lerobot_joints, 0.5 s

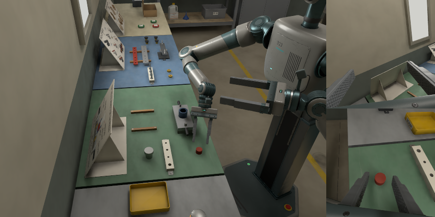R joints 51 41 -84 124 -147 54 34, 519 -27 913, 38 54 -75, 82 -58 0, 56. L joints 39 53 -11 134 -107 48 9, 585 186 1362, 66 -74 -7, -75 -66 -5, 128. Torso joints 824. Base. Camera 1071 744 1829, -33 -72 -61, -91 41 0
{"right_j1.pos": 51.4, "right_j2.pos": 41.0, "right_j3.pos": -83.8, "right_j4.pos": 124.3, "right_j5.pos": -146.9, "right_j6.pos": 53.7, "right_j7.pos": 34.4, "right_grip.pos": 43, "left_j1.pos": 38.9, "left_j2.pos": 52.6, "left_j3.pos": -11.3, "left_j4.pos": 134.0, "left_j5.pos": -106.7, "left_j6.pos": 48.5, "left_j7.pos": 9.4, "left_grip.pos": 100, "t1.pos": 823.6, "forward.pos": 0.0, "left.pos": 0.0, "turn_left.pos": 0.0}

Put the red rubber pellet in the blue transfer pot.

{"right_j1.pos": 49.9, "right_j2.pos": 38.4, "right_j3.pos": -84.1, "right_j4.pos": 119.6, "right_j5.pos": -148.1, "right_j6.pos": 51.7, "right_j7.pos": 33.3, "right_grip.pos": 43, "left_j1.pos": 38.9, "left_j2.pos": 52.6, "left_j3.pos": -11.3, "left_j4.pos": 134.0, "left_j5.pos": -106.7, "left_j6.pos": 48.5, "left_j7.pos": 9.4, "left_grip.pos": 100, "t1.pos": 823.7, "forward.pos": 0.1, "left.pos": 0.0, "turn_left.pos": 0.0}
